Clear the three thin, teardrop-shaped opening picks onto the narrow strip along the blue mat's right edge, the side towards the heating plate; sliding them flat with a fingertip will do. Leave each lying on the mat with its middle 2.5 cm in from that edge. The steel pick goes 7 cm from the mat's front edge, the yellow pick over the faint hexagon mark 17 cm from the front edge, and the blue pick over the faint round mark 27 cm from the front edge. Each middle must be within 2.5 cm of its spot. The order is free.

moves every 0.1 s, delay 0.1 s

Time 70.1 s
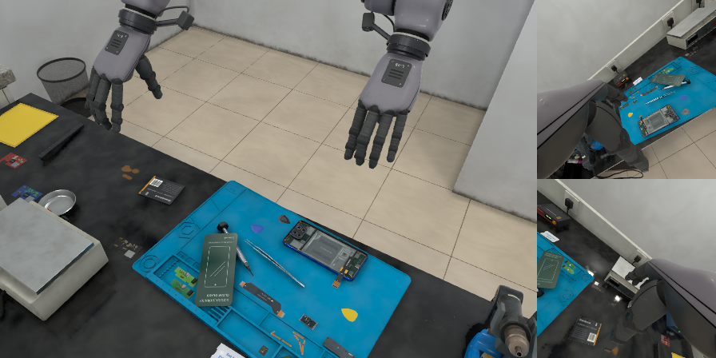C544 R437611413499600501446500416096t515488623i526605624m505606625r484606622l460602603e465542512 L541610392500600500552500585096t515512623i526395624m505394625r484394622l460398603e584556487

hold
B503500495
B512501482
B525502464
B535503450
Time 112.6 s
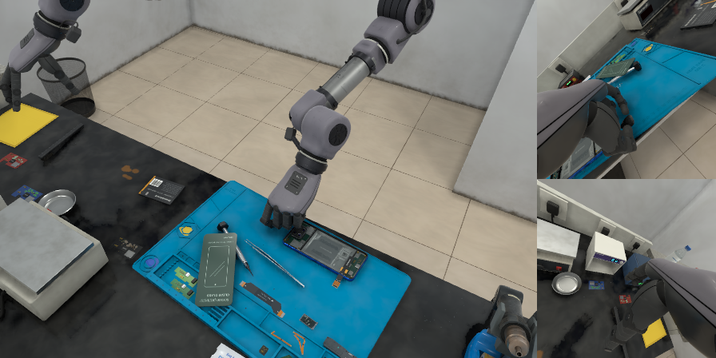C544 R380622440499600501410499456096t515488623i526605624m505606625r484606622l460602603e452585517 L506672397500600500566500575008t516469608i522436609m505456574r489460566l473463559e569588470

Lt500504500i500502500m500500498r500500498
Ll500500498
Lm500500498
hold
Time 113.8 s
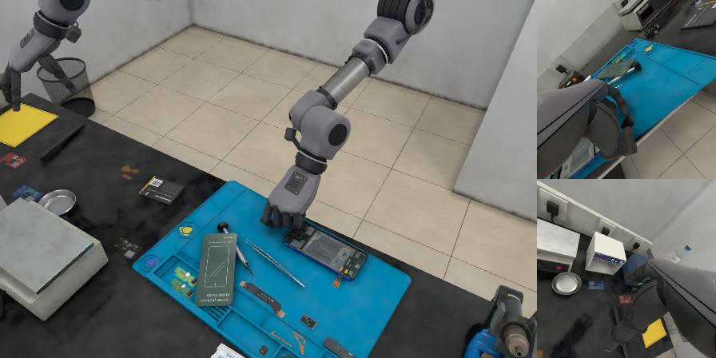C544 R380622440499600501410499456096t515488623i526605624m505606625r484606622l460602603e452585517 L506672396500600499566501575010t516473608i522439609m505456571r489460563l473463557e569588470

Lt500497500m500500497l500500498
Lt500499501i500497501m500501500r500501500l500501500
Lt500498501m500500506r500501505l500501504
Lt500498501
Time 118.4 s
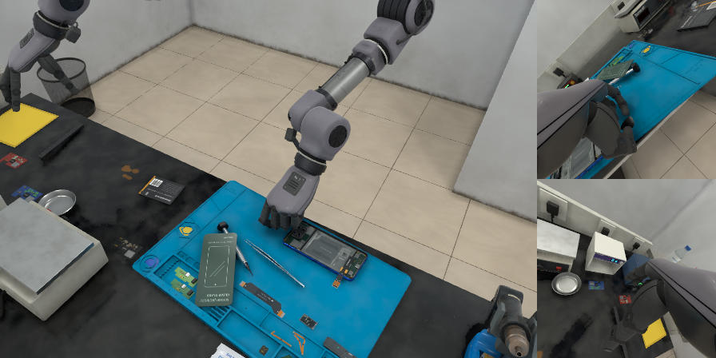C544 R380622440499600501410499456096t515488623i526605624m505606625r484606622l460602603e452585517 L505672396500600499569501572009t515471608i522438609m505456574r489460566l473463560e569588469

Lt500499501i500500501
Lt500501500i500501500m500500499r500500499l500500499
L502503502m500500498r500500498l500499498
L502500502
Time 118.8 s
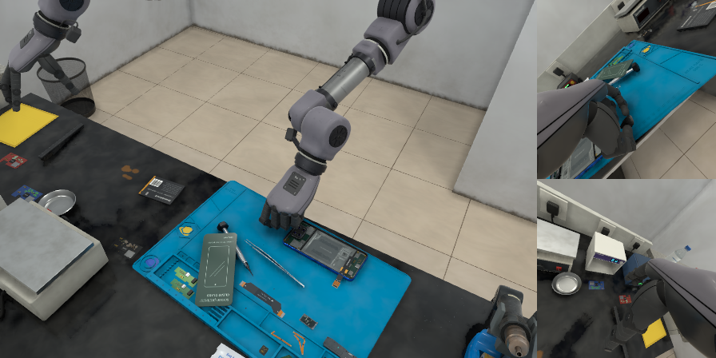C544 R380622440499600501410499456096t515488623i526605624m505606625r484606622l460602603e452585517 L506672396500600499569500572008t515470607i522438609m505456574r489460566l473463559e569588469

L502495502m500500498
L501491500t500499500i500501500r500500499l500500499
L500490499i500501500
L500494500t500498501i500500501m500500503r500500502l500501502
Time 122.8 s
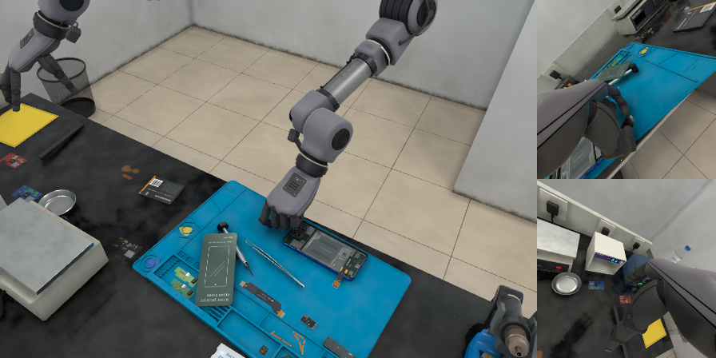C544 R380622440499600501410499456096t515488623i526605624m505606625r484606622l460602603e452585517 L505672396500600500572500569008t515471608i522439609m505456570r489459562l473462556e570588468

Lr500500499
hold
hold
L502499502
L502494502i500502500
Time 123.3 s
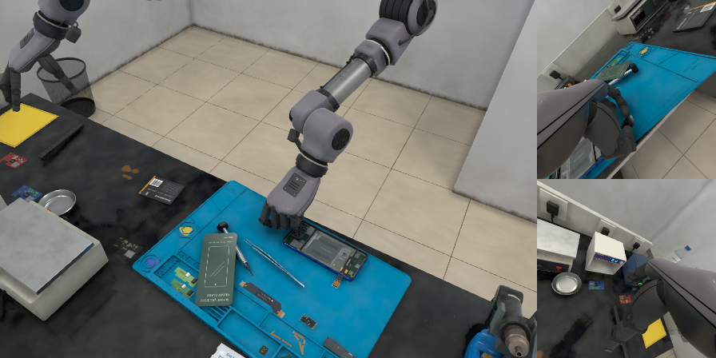C544 R380622440499600501410499456096t515488623i526605624m505606625r484606622l460602603e452585517 L506672396500600500572500569008t515471608i522439609m505456569r489459561l473462556e570588468

L501491501r500500501
L500490499t501499500i500501500m500500501
L500494500l500500501
Lt501498500i500502500r500500501
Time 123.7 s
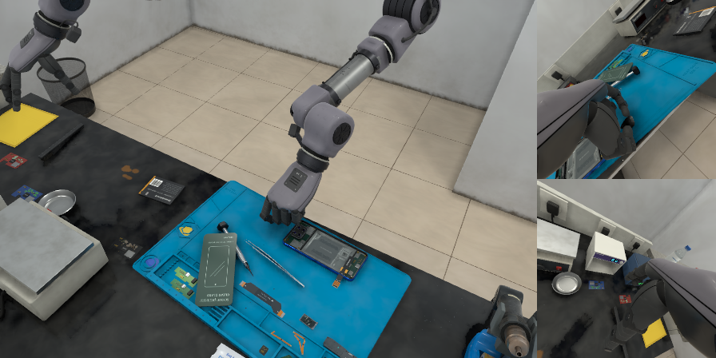C544 R380622440499600501410499456096t515488623i526605624m505606625r484606622l460602603e452585517 L506669396500600500572500569008t515471608i522439609m505456569r489459562l473462556e572587468

Lm500500501
Lt500498499i500502499
L499500500
L494499502
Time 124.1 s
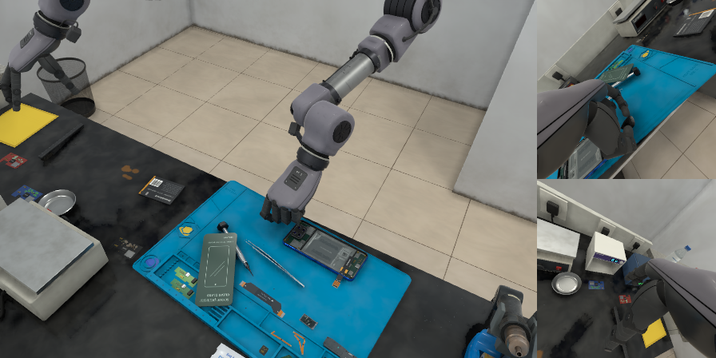C544 R380622440499600501410499456096t515488623i526605624m505606625r484606622l460602603e452585517 L506668397500600500572500569008t515471609i522440610m505456570r489459562l473462556e572587468

L487497505
L478497508
L471498511
L465499513
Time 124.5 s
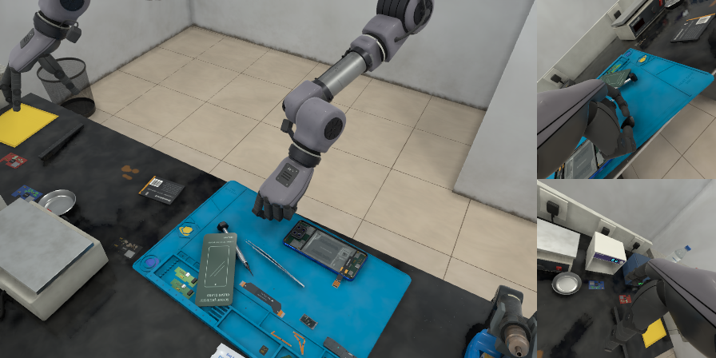C544 R381622440499600501410499456096t515488623i526605624m505606625r484606622l460602603e452585517 L499667399500600500572500569008t515471608i522440610m505456570r489459562l473462556e564590473

L463500515
L461500515
L461500515
L464501514
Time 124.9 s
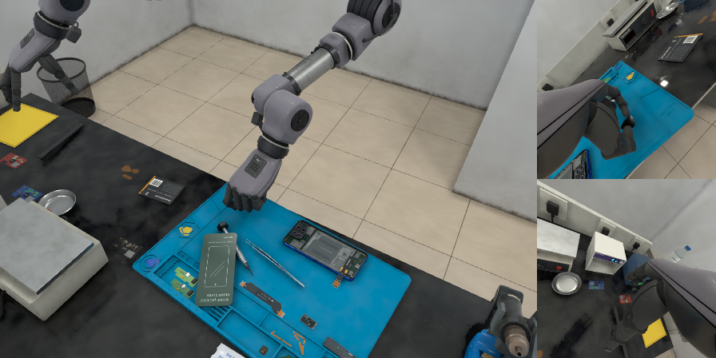C544 R380622441499600501410499456096t515488623i526605624m505606625r484606622l460602603e452585517 L482667406500600500572500569008t515471608i522440610m505456570r489459562l473462556e549592479

L468502512
L478507508
L489511504
L497510502
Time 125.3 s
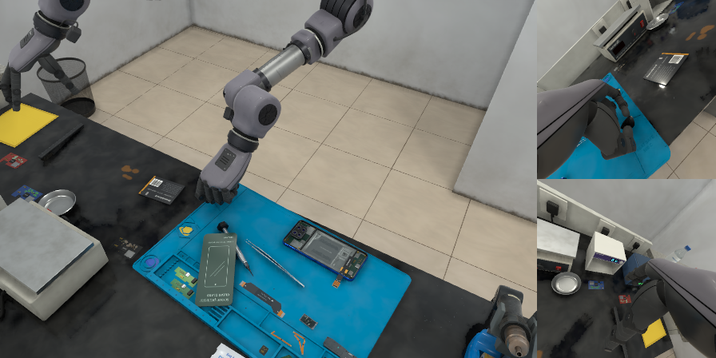C544 R380622441499600501410499456096t515488623i526605624m505606625r484606622l460602603e452585517 L471670410500600500572500569008t515471608i522440610m505456570r489459562l473462556e539592481

L500505500
L501502500
hold
hold
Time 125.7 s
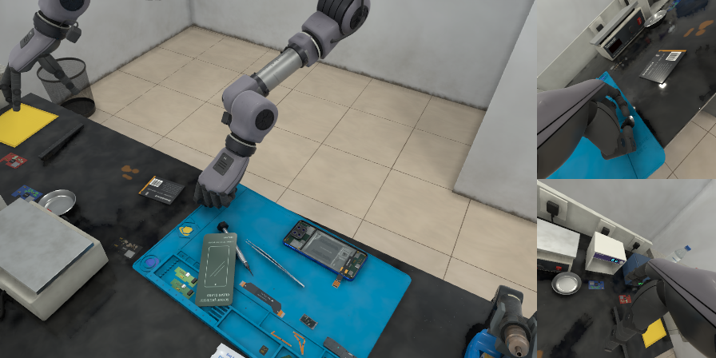C544 R380622440499600501410499456096t515488623i526605624m505606625r484606622l460602603e452585517 L470672410500600500572500569008t515471608i522440610m505456570r489459562l473462556e539592481

hold
Lt500499500i500501500
Lt500501500i500501500
Li500499500
Lt500501500
Lt500502500i500495500m500500501r500500501l500500501
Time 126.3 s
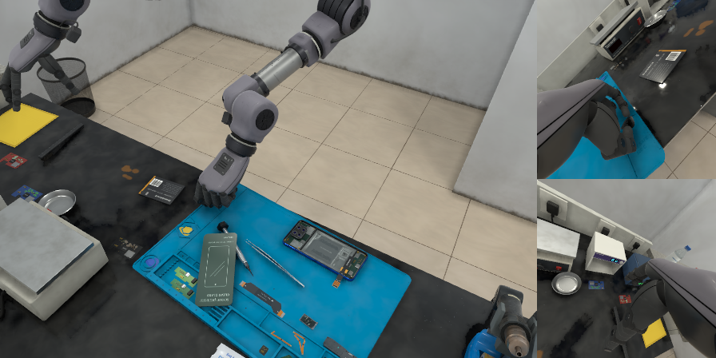C544 R380622441499600501410499456096t515488623i526605624m505606625r484606622l460602603e452585517 L470672410500600500572500569009t515472608i522440610m505456570r489459562l473462556e539592481

Lt500505500i501493500m500500502r500501502l500501502
Lt500508501i501490500m500500503r500501503l500501502
Lt500510500i501490500
Lt500511503i501489501l500500501
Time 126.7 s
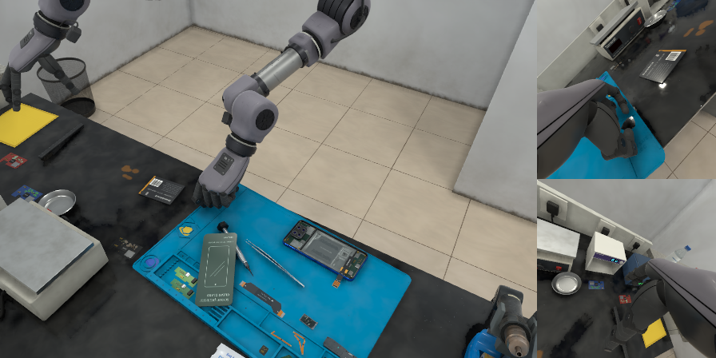C544 R380622441499600501410499456096t515488623i526605624m505606625r484606622l460602603e452585517 L470672410500600500572500569020t515478609i523430610m505456573r489460565l473462558e539592481

Lt500510507i501489506m500500501
Lt500511512i501491510
Lt500515513i501489513
Lt500515510i501488510
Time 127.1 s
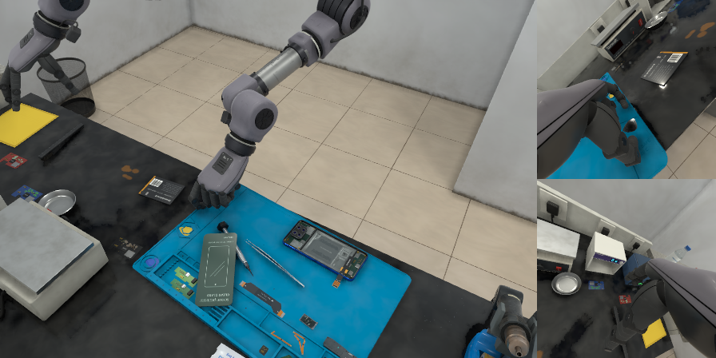C544 R380622440499600501410499456096t515488623i526605624m505606625r484606622l460602603e452585517 L469669409499600500572501570036t516487617i524417619m505456574r489460565l473462559e539592481

Lt500517505i501487505
Lt500521501i502484501
Lt499525498i502484498
Lt498529495i502484496
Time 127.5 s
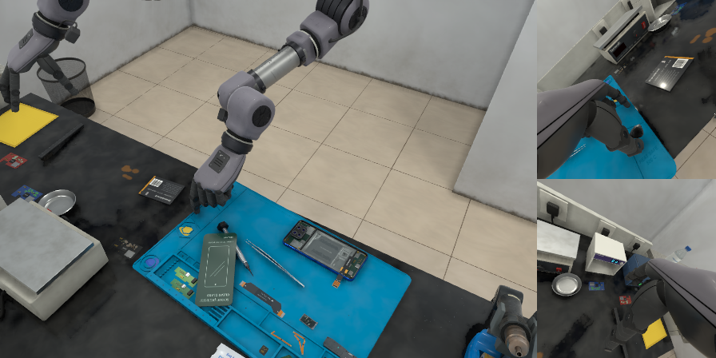C544 R380622440499600501410499456096t515488623i526605624m505606625r484606622l460602603e452585517 L469667407500600500572500570042t519489627i525408627m505456574r489460565l473462559e538593480

Lt497532492i502485496
Lt496534490i501486496
Lt496528489i501489496
hold
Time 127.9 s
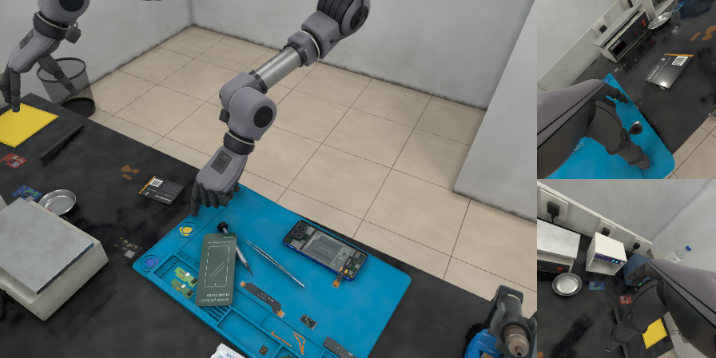C544 R381623440499600501410500456096t515488623i526605624m505606625r484606622l460602603e452585517 L471669409499600499571501570081t516520620i526393624m505456574r489460565l473462559e540592481

Lt499503498i500501500
Lt500493503i500503501
Lt500491504i500506502
Lt500487506i499508503
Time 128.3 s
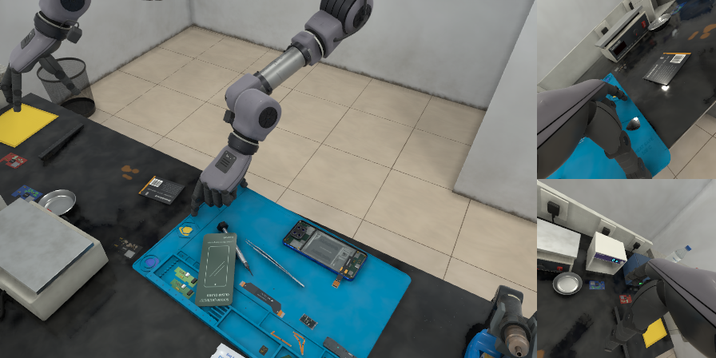C544 R381622440499600501410500456096t515488623i526605624m505606625r484606622l460602603e452585517 L471670409498600498571503570085t515525617i526393623m505456574r489460565l473462559e540592481

Lt500486506i499511504
Lt501483506i499513504
L498509505t501482506i499514504
Lt501482505i498514503
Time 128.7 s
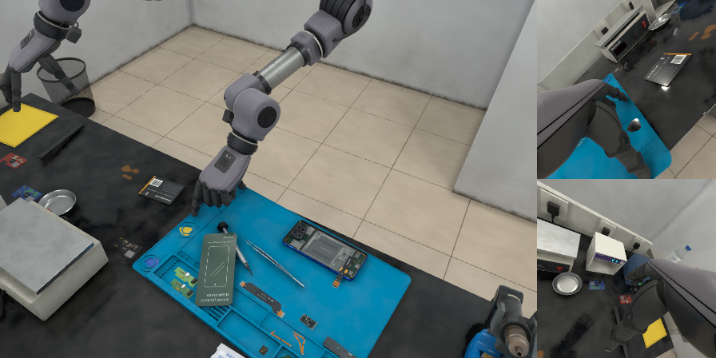C544 R381622440499600501410499456096t515488623i526605624m505606625r484606622l460602603e452585517 L470669409498600498571503570078t514519620i526396625m505456574r489460565l473462559e540592481

Lt502482505
Lt502482505
Lt502482505
Lt502481505
Lt502481505
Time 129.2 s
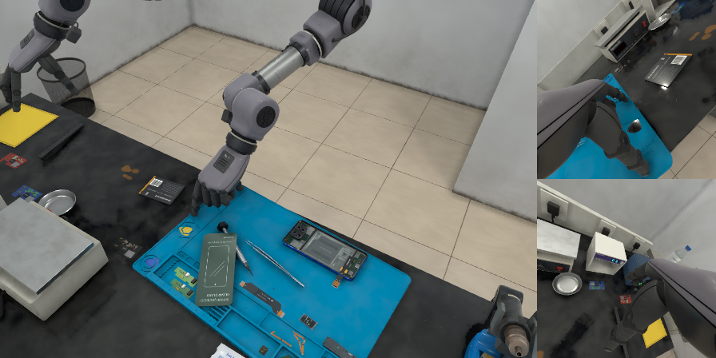C544 R381622440499600501410499456096t515488623i526605624m505606625r484606622l460602603e452585517 L470669409499600499571502570074t514515622i526396625m505456574r489460565l473462559e540592481

Lt502480505
hold
Lt503480505
Lt503479505
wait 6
Lt503480505
hold
Lt503481505
hold
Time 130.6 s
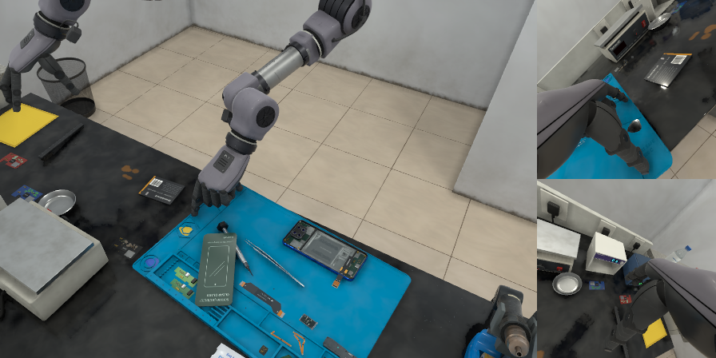C544 R381622440499600501410499456096t515488623i526605624m505606625r484606622l460602603e452585517 L470669409499600499571501570073t515514622i526396625m505456574r489460565l473462559e540592481

Lt503480505
hold
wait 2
L499510506t503480505
L499509506t503479505
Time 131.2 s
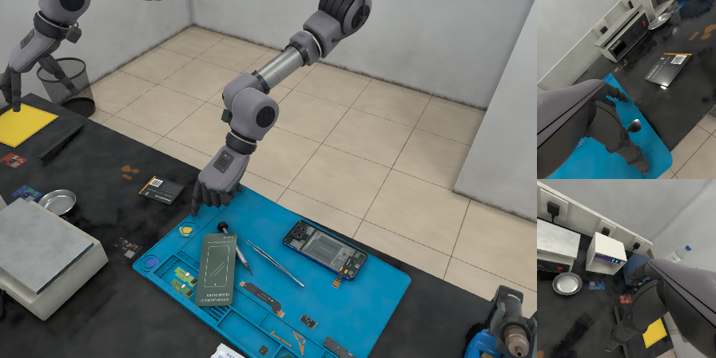C544 R381622440499600501410499456096t515488623i526605624m505606625r484606622l460602603e452585517 L470669409499600499571501570072t515513622i526396625m505456574r489460565l473462559e540592481

L500503506
L500491506
L505478503
L515467498t500501500i500500501
